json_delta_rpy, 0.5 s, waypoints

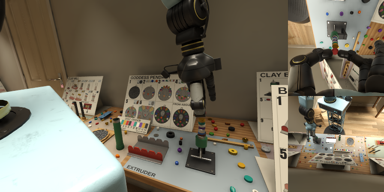R 530 40 971, 11 -12 -99, 90 43 5, 12, tips 0 -21 158, 30 110 168, 0 14 160, -30 110 167. Camera 153 -163 1141, 59 77 -26, 78 -62 -8

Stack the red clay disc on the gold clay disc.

{"arm": {"position": {"x": 0.6, "y": 1.6, "z": -16.5}, "grip": 0.00, "thumb": {"thumb_x": 0.0, "thumb_y": 1.7, "thumb_z": -1.1}, "index": {"index_x": 0.0, "index_y": 0.9, "index_z": -0.4}, "middle": {"middle_x": 0.0, "middle_y": -3.5, "middle_z": -1.1}, "ring": {"ring_x": 0.0, "ring_y": 0.1, "ring_z": -0.1}}}
